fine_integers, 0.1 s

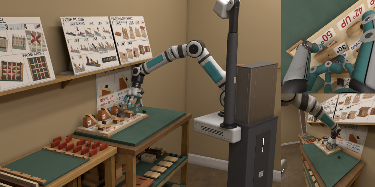R 556 351 889, -14 36 -92, 92 38 1, 53, tips 0 -29 147, 109 -35 131, 22 30 147, -22 30 147, 20 6 93. Base. Camera -1106 1687 1473, 74 -63 -22, -65 -76 0
55600,35080,88858,-15530,-23292,-3210,5303,0,-2892,14651,10935,-3526,13082,2164,3013,14671,-2223,3024,14655,1987,648,9308,0,0,0

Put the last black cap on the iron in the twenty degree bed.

55660,34986,89098,-15530,-23291,-3210,5282,0,-2935,14612,11143,-3591,12892,2149,2974,14603,-2168,2988,14687,1975,648,9309,6,-3,-3
